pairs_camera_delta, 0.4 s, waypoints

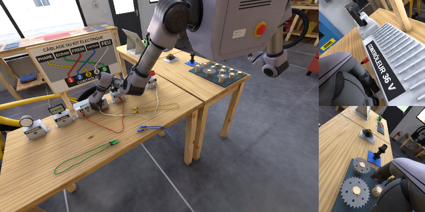R 464 -378 1134, 5 78 62, -34 -57 75, 96, tips 15 -12 123, 26 105 124, 5 106 125, -16 106 122, -40 102 103. L -422 13 1020, 7 77 63, 79 -43 43, 3, tips 11 -36 124, 21 -55 126, 5 -54 125, -12 -43 56, -28 -40 51. Base. Camera 672, -7 -77 -63

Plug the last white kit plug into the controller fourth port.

R: position x=-1 y=-3 z=+2 rotation rx=+0.1 ry=-0.1 rz=+0.0 | L: position x=-8 y=-14 z=+12 rotation rx=+1.4 ry=-0.3 rz=+1.1 grip=-3 thumb thumb_x=+6 thumb_y=-20 thumb_z=-7 index index_x=-1 index_y=+12 index_z=-5 middle middle_x=+0 middle_y=+10 middle_z=-5 ring ring_x=+0 ring_y=+1 ring_z=+0 little little_x=+0 little_y=+0 little_z=+0 | base forward=+0 left=+0 turn_left=+0.0
